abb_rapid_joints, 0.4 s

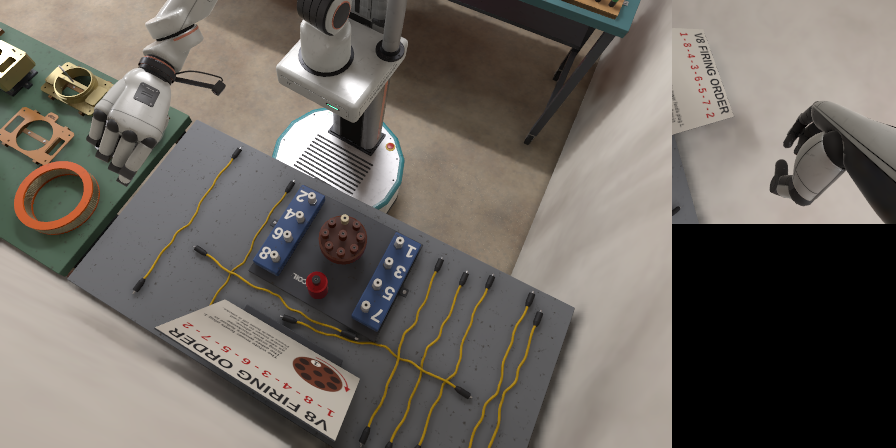R joints 8 -1 117 -53 -27 27, 739 -3 428, 72 -17 -67, 62 58 52, 13, tips 24 42 155, 25 91 156, 9 61 105, -14 57 94, -30 56 85. Torso joints 564. Base. Camera 832 548 1129, -30 -21 -93, -55 84 -1
MoveAbsJ [7.6,-1.0,116.7,-52.8,-27.0,27.1], vmax, fine, tool0;
g_MoveTo 12.5;
Set_thumb [24.2,42.4,154.5];
Set_index [24.7,91.2,156.3];
Set_middle [8.8,61.3,105.5];
Set_ring [-14.2,56.9,93.8];
Set_little [-30.0,55.6,84.7];
Set_torso [564.1];
Set_base [0.0,0.0,0.0];

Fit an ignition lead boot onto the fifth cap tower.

MoveAbsJ [13.3,6.3,110.0,-65.8,-49.0,47.8], vmax, fine, tool0;
g_MoveTo 12.6;
Set_thumb [24.1,42.4,155.1];
Set_index [23.7,91.5,157.0];
Set_middle [8.8,61.4,105.6];
Set_ring [-14.3,56.8,93.9];
Set_little [-29.5,55.7,84.8];
